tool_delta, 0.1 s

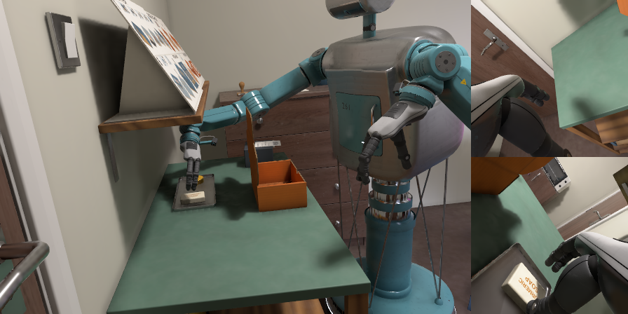R -172 391 1057, -16 94 -30, 17 -27 -95, 59, tips 15 10 125, 21 84 125, 4 84 125. L 279 263 700, 0 100 0, 91 0 41, 96, tips 15 12 123, 21 -106 124, 4 -106 125. Base. Camera 1205, -3 28 96, 100 9 0

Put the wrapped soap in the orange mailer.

R502499508509500499501t500501500i500500500m500500499
